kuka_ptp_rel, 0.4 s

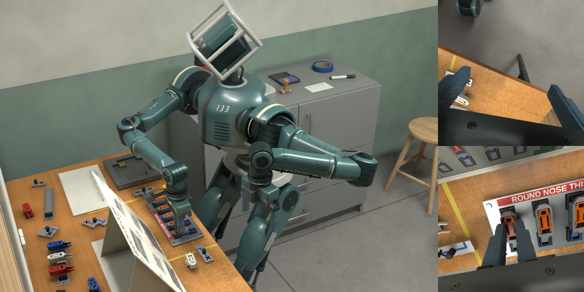R joints 81 -9 -92 80 -98 88 101, 373 139 846, 0 0 -100, -21 -98 0, 14. L joints 103 102 -84 135 -79 105 -146, 255 389 977, 0 0 -100, 0 100 0, 110. Torso joints 339. Base. Camera 1107 1306 1942, -53 -68 -50, -78 62 -2

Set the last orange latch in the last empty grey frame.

R: PTP_REL {A1 0.28, A2 0.13, A3 0.25, A4 0.24, A5 0.22, A6 0.27, A7 0.06}
R: GRIP(12.3)
